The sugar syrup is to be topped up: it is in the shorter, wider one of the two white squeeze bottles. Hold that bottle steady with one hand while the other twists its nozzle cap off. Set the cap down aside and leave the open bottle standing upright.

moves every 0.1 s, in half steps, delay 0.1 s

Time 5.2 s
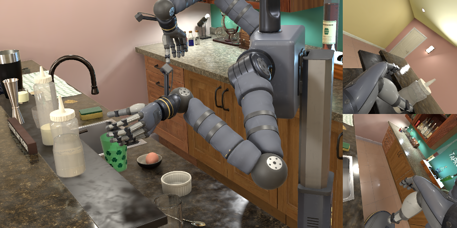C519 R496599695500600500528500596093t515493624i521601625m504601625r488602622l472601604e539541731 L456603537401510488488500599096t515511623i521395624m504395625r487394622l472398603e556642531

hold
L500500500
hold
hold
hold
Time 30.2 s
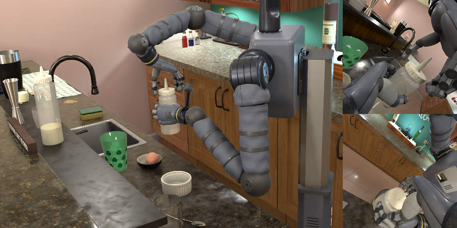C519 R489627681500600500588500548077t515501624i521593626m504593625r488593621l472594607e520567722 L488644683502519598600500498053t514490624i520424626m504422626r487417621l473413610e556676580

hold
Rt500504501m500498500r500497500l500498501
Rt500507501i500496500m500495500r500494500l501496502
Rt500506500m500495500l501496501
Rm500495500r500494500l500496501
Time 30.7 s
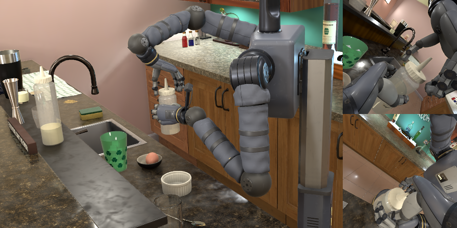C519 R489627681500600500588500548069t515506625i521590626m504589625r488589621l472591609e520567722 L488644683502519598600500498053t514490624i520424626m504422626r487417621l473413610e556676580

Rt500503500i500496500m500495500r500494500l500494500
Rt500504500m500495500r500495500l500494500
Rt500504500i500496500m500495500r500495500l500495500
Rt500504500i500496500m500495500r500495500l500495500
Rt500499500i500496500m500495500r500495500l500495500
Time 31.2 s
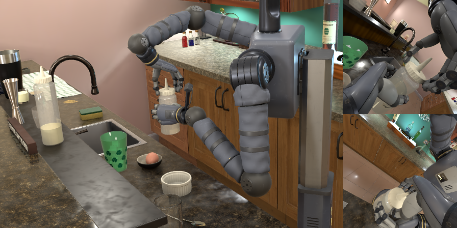C519 R489627681500600500588500548058t515510624i521585626m504582625r488581621l473582609e520567722 L488644683502519598600500498053t514490624i520424626m504422626r487417621l473413610e556676580

Ri500496500m500500499r500495500l500495500
Rt500509500m500498500r500499500l499500500 Lt504464492r500505500
Rt501524497i500491499m500495499l500502500
Rt502536492i500484498m500490498l500502500
R500500500500488500500t503536491i499482497m501489497
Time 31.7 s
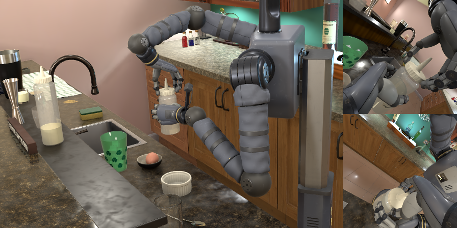C519 R489627681500600500588500548054t515513625i521583626m504582625r488577621l472579609e520567722 L488644683502519598600500498053t514490624i520424626m504422626r487416622l473413610e556676580

R501500502500472500500t503536490i499479496m501486497r500498500l500498500
R503498501500444500500t503535491l500497500e505482489
R502498499500416500500
R502498499500402500500
R503498501500398500500e509490520
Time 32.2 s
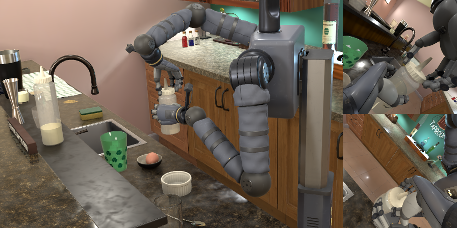C519 R488627682500600500562500578053t516514624i521583625m504581625r488576621l472577609e521565720 L488645683502519598600500498053t515490624i520424626m504422626r487417622l473413610e556676580

R501498502501398502500e515482529
R501500502501400502500e534444520
R501498502500400500500e543432524
R503498501502398499500
R503498501502398499500
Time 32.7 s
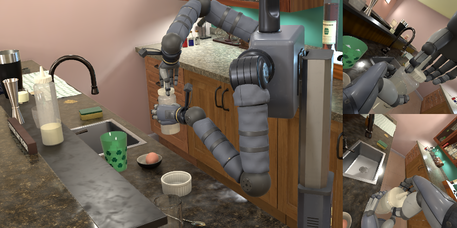C519 R489627681500600500463500593053t516514624i521583625m504581625r488575621l472577609e529553729 L488644683502519598600500498053t515490624i520423626m504421626r487417622l473413610e555676580

R499500503500400500500e531514583
R498500504498400501500
R499500503498398501500
R500498500500398500500
R502498499500400500500
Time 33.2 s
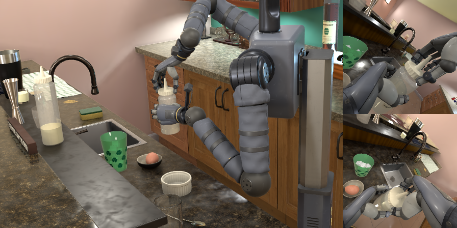C519 R489627682501600500403501523053t516514625i521583625m504581625r488575621l472577609e539559753 L488644683502519598600501498053t515490624i520423626m504421626r487416622l473413610e555676580

R500498500498404501500e547542572
R498498501498410501500t501536490i500479497
R498498501498420501500
R497500499498436501500
R499498498498456501500
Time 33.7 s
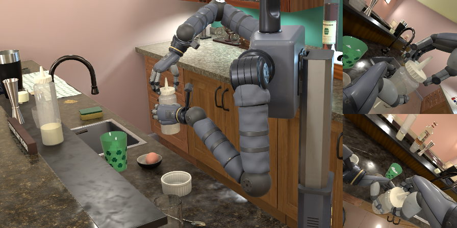C519 R489626682500600501417501444053t515514624i522583625m504582625r488575621l472577609e547570766 L488644683502519598600501498053t515490624i520423626m504421626r487416622l473413610e555676580

R502494499498478501500
R502490499500494500500
R502490499
R500492500
hold
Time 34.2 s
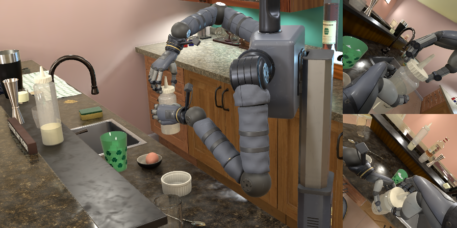C519 R489624681500600500426500433053t515514624i522583625m504582625r488575621l472577609e548571767 L488644683502519598600500498053t515490624i520423626m504421626r487416622l473413610e555676580

hold
hold
hold
R502492499500502500500t503535491i498479497
R502482499 L501498497
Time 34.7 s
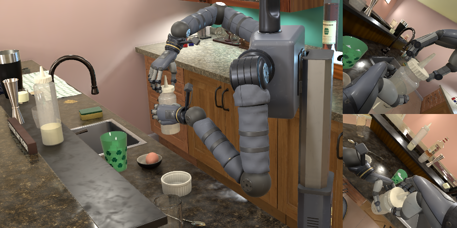C519 R488624682500600500426500433053t515514624i522583625m504582625r488575621l472577609e548571767 L488644683502519598600500498053t515490624i520423626m504421626r487416622l473413610e555676580

R502474499500502500500e505480497 L498496490
R502468499500504500500 L494492477
R499468498500508500500 L487486460
R493472497500510500500 L478482444
R489480495500510500500 L469476427
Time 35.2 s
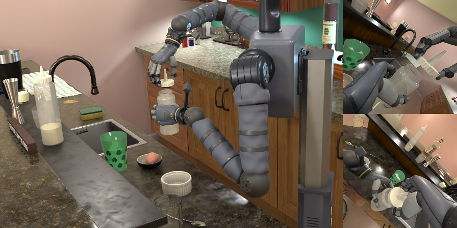C519 R488617682500600500423500437053t515514624i521583625m504582625r488575621l472577609e549566766 L486643677502519598600500498053t515490624i520423626m504421626r487416622l473413610e552673572

R488488494500510500500 L457472413
R491494494500510500500 L452470407
R492498496500510500500 L454470405e463422387
R491502497500510500500 L458470405e474406385
R488506496500512500500 L466470405e489388389
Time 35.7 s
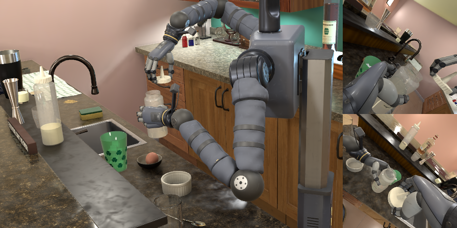C519 R485615680500600500417500444053t515514624i521583625m504582625r488575621l472577609e547564763 L475636653502519598600500498053t515490624i520423626m504421626r487416622l473413610e543655543

R484516494500514500500 L470470404
R479526495501516502500 L473470405e507358408
R478536493501516502500 L475470408500496500500e522380434
R478542493500516500500 L476470409500490500500e546440468
R478548493500516500500 L479470407500482500500e572510499
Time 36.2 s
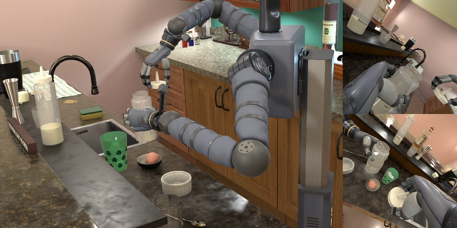C519 R480620679500600500411500455053t515514624i521583625m504582625r488575621l472577609e543563760 L467629630501519598600500499053t515490624i520423626m504421626r487416622l473413610e545627523

R479550495500514500500 L481468402500476500500e581536512
R481550494500512500500 L483468398500470500500e575528514
R481552494500512500500 L483470398500468500500e566536522
R482554495499512503500 L482472400500464500500e555540527
R484556494499510503500 L482472403500462500500
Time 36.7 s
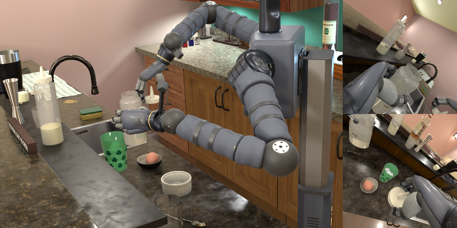C519 R474635677501600500405501468053t515514624i521583625m504582625r488575621l472577609e535570754 L460620601476519595597500524053t515490624i520423626m504421626r487416622l473413610e566634527

R485556496500508500500 L486472410500462500500
R488554496500508500500 L487472414500462500500
R489554498500508500500 L487472419500462500500
R492556498500506500500 L488474423500462500500
R494556499500504500500 L489476428501462502500
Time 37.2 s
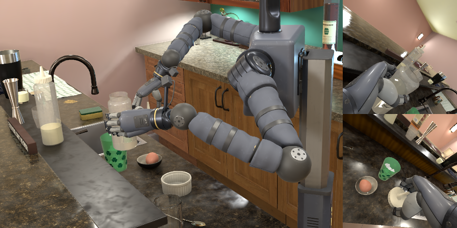C519 R470650676500600500403500476053t515514624i521583625m504582625r488575621l472577609e529579751 L455613576445520581583500556053t515490624i520423626m504421626r487416622l473413610e572640532

R494556499501504502500 L488478430501462502500
R497558499 L486478434500462500500
R497558499500502500500 L482480439500462500500e467522508
R498556501e492532491 L478482444500462500500e460516506
R500556500 L474484448499462498500e451514503
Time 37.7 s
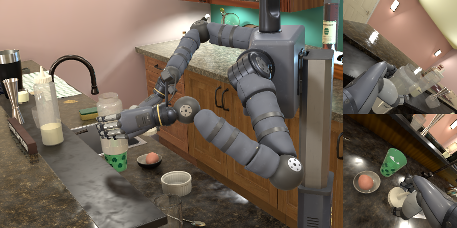C519 R469666675500600500402501478053t515514624i521583625m504582625r488575621l472577609e526589748 L450607557420519557558500581053t515490624i520423626m504421626r487416622l473413610e565648536

R500554500 L470486453499462498500e443512503
R501550502 L468488457500462500500e439508503
R501542502 L462492463500462500500e435502501
R501534502 L458494468500462500500e431496499
R503528501 L456498475500462500500e428490498
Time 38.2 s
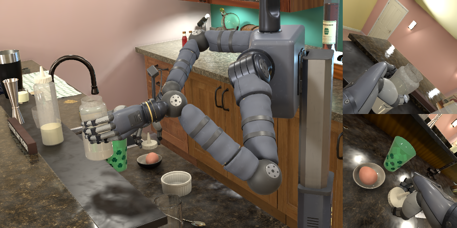C519 R469679675500600500402501478053t515514624i521583625m504582625r488575621l472577609e525597747 L440605543405519526526500597053t515490624i520423626m504421626r487416622l473413610e548649537

R503522501 L454498479500464500500e427482497
R501518502 L453500481500464500500e424474496
R501514502 L451500483500462500500e423468497
R501512502 L457506484500472500500e441476499
R501510502 L466514487498486501500t502464492i500520495m500512496r501505499e470488502
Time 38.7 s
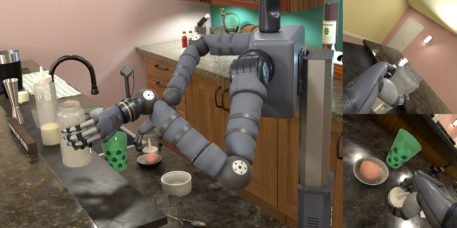C519 R469685675500600500402500478053t515514624i521583625m504582625r488575621l472577609e525601746 L427606536402519492492500600053t515490624i520423626m504421626r487416622l473413610e530643536

R503508501 L482520491
R504506499 L495518496
R503510501 L502516499501500497500
R503512501 L501512502
L499508503
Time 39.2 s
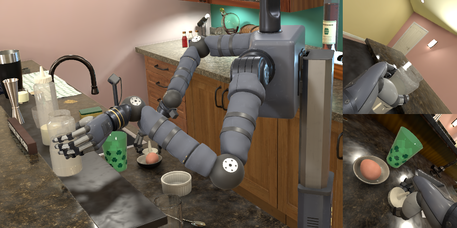C519 R468686675500600500402500478053t515514624i521583625m503581625r488575621l472577609e525602746 L423611534403519488488501599053t515490624i520424625m503422625r487417621l473413610e529644537

L498504501500500500500
hold
hold
R503506501t501524496i500486499m501491499 Lt500476497i500513498m501507499r500503500
R503500501t500506500i500497500m500498500 L497502499t499494500i500503500m500502500r500501500l500499500
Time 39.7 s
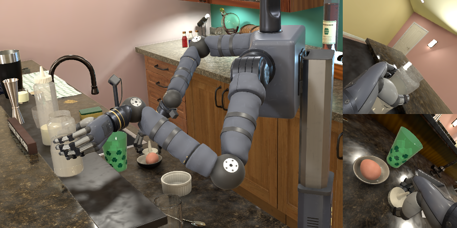C519 R469686675500600500402500478053t516514624i521583625m504582625r488575621l472577609e525602746 L423611534402519488488501599053t516490624i521424625m504422625r488417621l473413610e529644538

R502498499t500499500i500501500m500501500r500501500l500501500 L497500499t499501500i500499500m500499500r500499500
Rt500498500i500502500m500502500r500503500l500503500 Lt499501500i500498500m499498500r500497500l500498499
Rt500498500i500503500m500503500r500504500l500504500 Lt500501500i500496500m500496500r500496500l500497499
R500496500t500495500i500505500m500505500r500508500l500507500 Lt500502500i500493500m500495500r500494500l500495498
R500486500t500486499i500513500m500514500r500516500l501512499 Lt500509500i500486500m500487500r500488500l499488495
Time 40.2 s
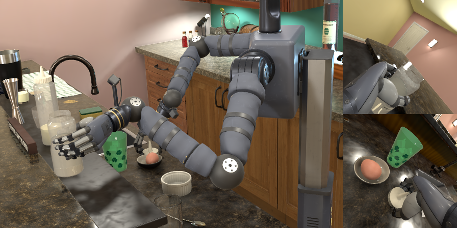C519 R469686675500600500402500478060t515511625i521586625m503585625r488579621l472580609e525601746 L423611534403519488488501599061t515495624i521420625m504418625r488413621l473410609e529644538

R500474500i500510500m500510500r500515500l500514497 L503500501t500517498i500480500m500481500r500481500l500489495
R500458500t500493500i500503500m501505500 L510498500t500519496i500481499m500481500l499490495
R503442501498500501500 L520496501t500509499r500492500
R506420501498500508500l500502500 L532494504t500501500r500499500e522506497
R512408504496500515500 L543492506t500496502e529508497
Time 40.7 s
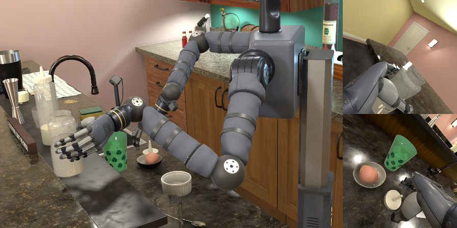C519 R469675675499600500402499478082t515498624i521595626m504595626r488595621l472595606e526593749 L426611534403519488488501599096t515515622i521395625m504396626r488394621l472397603e532645537

R518406505494500523500 L559488508e536512499
R525416507493500532500 L573482510l501500500e542516500
R525432505493500532500 L580470510l501500500e538512498
R521448505494500526500 L577460510l500499500e529508499
R511470502497500517500 L566456508l499500500e516502499
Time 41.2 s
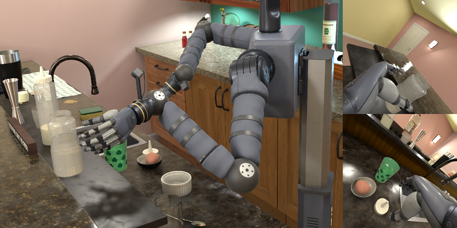C519 R473653676475597494406474479081t515499625i521595626m504595626r488595621l472596607e534588758 L444605537403519489488501599096t515511623i521395624m504395625r488394621l473397603e541648537

L552460505e508496497
L528478502e502496496
hold
Ll500498499
hold
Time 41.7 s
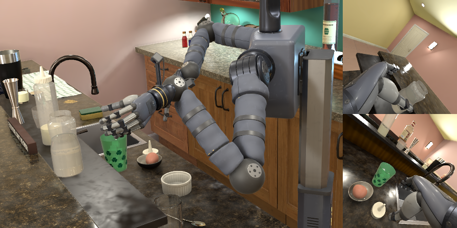C519 R474650676470595493407469479081t515499625i521595626m504595626r488595621l472596607e534588759 L453599538403520489488501599096t515511623i521395624m504395625r488394621l472398604e542648537

hold
hold
hold
hold
hold
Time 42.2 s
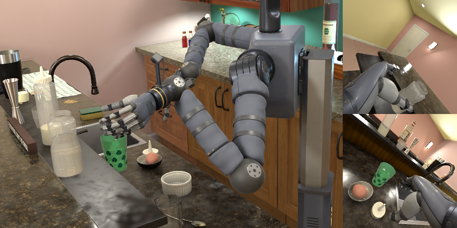C519 R474650676470595493407469479081t515499625i521595626m504595626r488595621l472596607e534588759 L453599538403519488488501599096t515511623i521395624m504395625r488394621l472396603e542648537

hold
hold
hold
hold
hold
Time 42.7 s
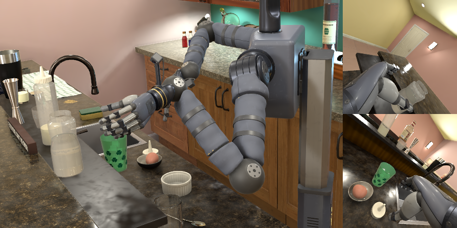C519 R474650676470595493407469479081t515499625i521595626m504595626r488595621l472596607e534588759 L453599538403519488488501599096t515511623i521395624m504395625r488394621l472396603e542648537

done
